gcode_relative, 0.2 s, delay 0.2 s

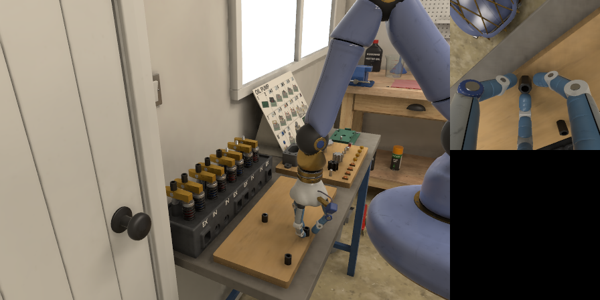R 364 91 41, 0 -1 -100, 92 39 -1, 26, tips 0 -21 146, 19 10 146, -18 11 147. Base. Camera 141 823 594, 49 -77 -40, -85 -52 -3

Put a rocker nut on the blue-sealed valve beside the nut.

G91 G1 X0.0 Y0.0 Z0.0 A0.0 B0.0 C0.0 S17.2
M100 (thumb) 0.0 3.1 0.0
M100 (index) -3.8 -1.9 -0.4
M100 (middle) 3.5 -1.9 -0.5
